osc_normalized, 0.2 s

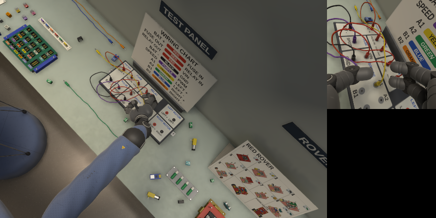R 878 -442 139, 39 63 -68, 92 -22 32, 28, tips 0 -26 159, 15 25 160, -15 25 160. Base. Camera 618 -748 1277, 28 17 -94, 83 -53 15

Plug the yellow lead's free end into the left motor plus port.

[-0.019, 0.285, 0.011, -0.345, -0.281, 0.443, 0.63, 0.000, 0.000, 0.000, 0.000, 0.000, 0.000, 0.000, 0.000, 0.000, 0.000, 0.000, 0.000]
